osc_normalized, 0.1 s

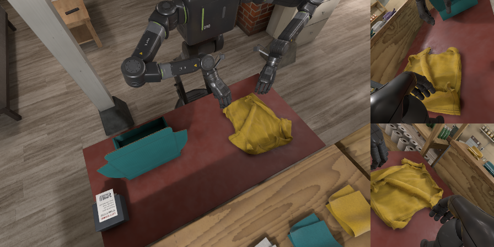R 382 -123 149, 0 0 -100, 94 33 0, 47, tips 15 16 124, 21 78 125, 4 77 126, -13 78 122, -27 81 109. L 374 138 88, 0 0 -100, -61 79 -1, 47, tips 15 -16 124, 21 -77 125, 4 -78 125, -13 -78 122, -28 -80 110. Base. Camera 822 -502 932, -45 18 -88, 44 89 -5

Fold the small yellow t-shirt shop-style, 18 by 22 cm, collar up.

[-0.016, 0.056, -0.041, 0.000, -0.001, -0.026, 0.03, 0.000, 0.000, 0.000, 0.000, 0.000, 0.000, 0.000, 0.000, 0.000, 0.000, 0.000, 0.000, 0.000, 0.000, 0.000, -0.004, -0.006, -0.024, 0.015, 0.010, -0.023, 0.01, 0.000, 0.000, 0.000, 0.000, 0.000, 0.000, 0.000, 0.000, 0.000, 0.000, 0.000, 0.000, 0.000, 0.000, 0.000, 0.000, 0.000, 0.000]
